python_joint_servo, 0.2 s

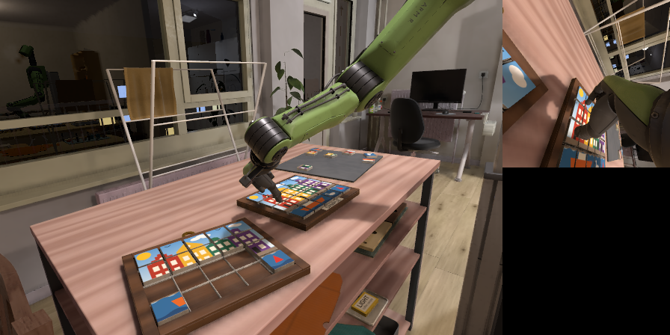R joints 2 39 72 -108 81, 252 -547 65, -52 9 -85, -26 -96 6, 34, tips 15 13 125, 15 81 126, 6 44 74, -10 40 66. Torso joints 893. Base. Camera 789 -143 335, -73 -62 -29, -64 77 -5
arm.servo_j([0.028, 0.687, 1.254, -1.890, 1.420])
arm.gripper.move(0.034)
arm.move_thumb(0.015, 0.013, 0.125)
arm.move_index(0.015, 0.081, 0.126)
arm.move_middle(0.006, 0.044, 0.074)
arm.move_ring(-0.010, 0.040, 0.066)
torso.move(0.893)
base.move(0.000, 0.000, 0.000)

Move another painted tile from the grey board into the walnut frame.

arm.servo_j([0.026, 0.688, 1.254, -1.888, 1.420])
arm.gripper.move(0.035)
arm.move_thumb(0.016, 0.013, 0.125)
arm.move_middle(0.006, 0.044, 0.073)
base.move(0.000, 0.000, -0.023)
